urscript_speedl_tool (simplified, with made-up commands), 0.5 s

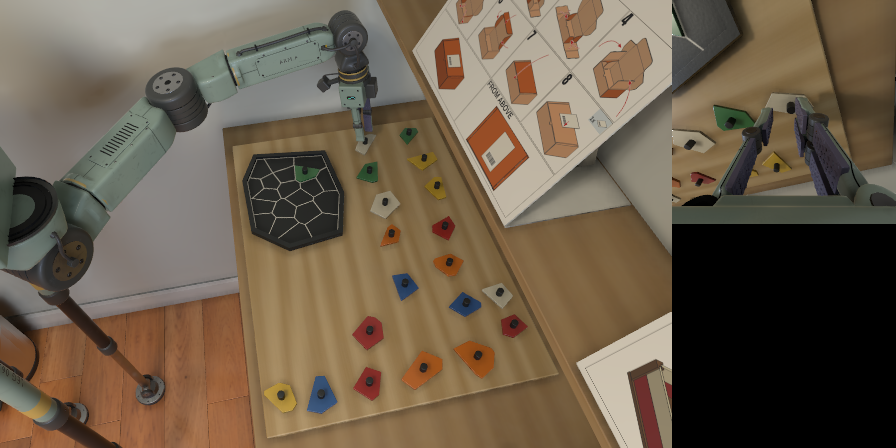R 59 793 886, 15 99 -5, 23 2 97, 26. Base. Camera 859, 0 80 61, 100 0 0

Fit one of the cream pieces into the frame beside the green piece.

speedl(in_tool([-0.009, 0.012, 0.014, 0.00, -0.01, 0.06]), a=5)
rq_move(200)
set_base([0.000, 0.000, 0.000])
